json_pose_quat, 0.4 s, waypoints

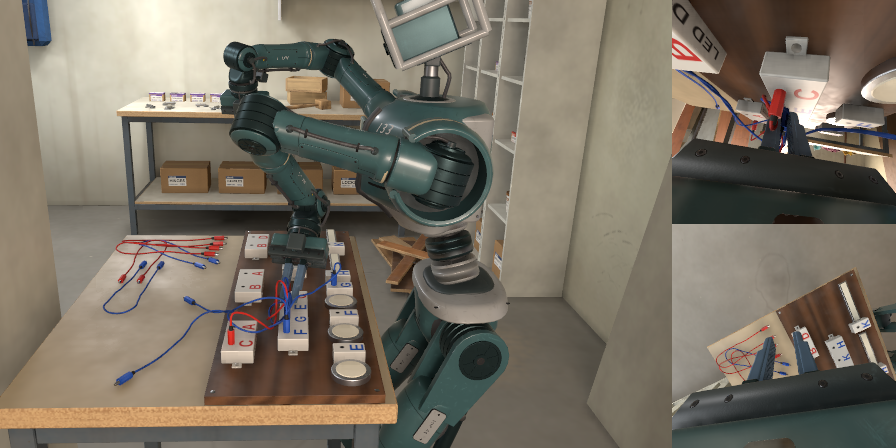R 404 -329 1138, -7 -25 -96, -97 25 0, 26. L 299 120 921, 20 71 -67, -97 25 -1, 11. Base. Camera 285 1222 1432, -6 -95 -31, -100 6 3
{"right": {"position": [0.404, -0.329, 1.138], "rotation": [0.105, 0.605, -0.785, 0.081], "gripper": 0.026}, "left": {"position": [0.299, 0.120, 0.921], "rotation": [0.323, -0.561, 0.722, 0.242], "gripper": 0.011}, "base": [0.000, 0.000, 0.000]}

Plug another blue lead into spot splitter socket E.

{"right": {"position": [0.405, -0.329, 1.138]}, "left": {"position": [0.298, 0.119, 0.921], "rotation": [0.318, -0.561, 0.724, 0.244], "gripper": 0.026}}
